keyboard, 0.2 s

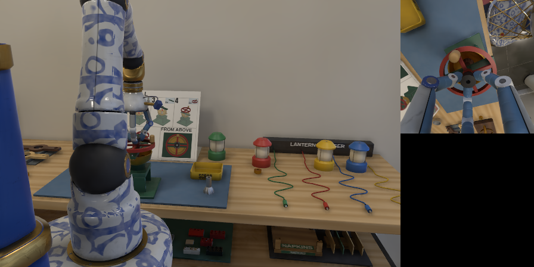R -205 319 1043, 0 100 0, -84 0 -55, 22, tips 0 -18 146, 18 11 146, -14 9 146. Base. Camera 503, 0 28 96, 100 0 0

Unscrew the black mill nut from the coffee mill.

> r1 q25 x15
